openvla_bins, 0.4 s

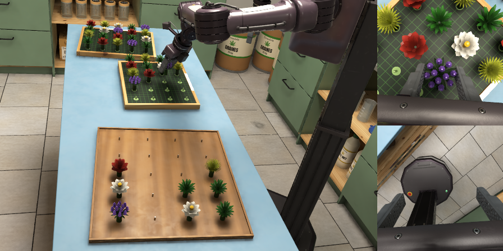R 269 -373 1594, -14 81 57, 42 -48 77, 110. L -87 -229 1504, -46 55 70, 61 -38 69, 45. Base. Camera 780, 14 -81 -57

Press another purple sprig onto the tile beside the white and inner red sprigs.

128 128 128 128 128 128 255 125 149 143 128 128 128 75 128 128 128
